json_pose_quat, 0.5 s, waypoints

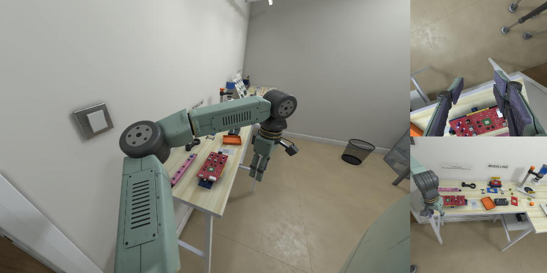R 442 -422 149, -1 0 -100, -22 97 0, 53. Base. Camera 232 -49 521, 72 -46 -52, -54 -84 0
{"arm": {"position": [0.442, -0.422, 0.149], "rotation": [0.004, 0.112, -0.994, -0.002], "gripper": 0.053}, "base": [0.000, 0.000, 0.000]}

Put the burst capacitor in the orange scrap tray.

{"arm": {"position": [0.635, -0.422, 0.110], "rotation": [0.002, 0.305, -0.952, 0.001], "gripper": 0.017}}
